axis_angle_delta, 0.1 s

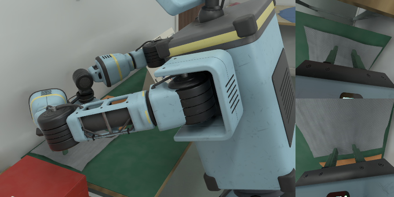R 581 -14 34, -1 -2 -100, 100 2 -1, 44. L 585 172 33, 0 0 -100, 100 1 0, 43. Base. Camera -164 852 721, 42 -78 -46, -89 -46 -4

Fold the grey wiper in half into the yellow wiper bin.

right position: 0.0 0.0 -1.2; rotation: 0.04 -1.00 -0.08 0.3
left position: -0.1 0.0 -1.2; rotation: 0.14 -0.99 -0.07 0.2
base: 0.0 0.0 0.0
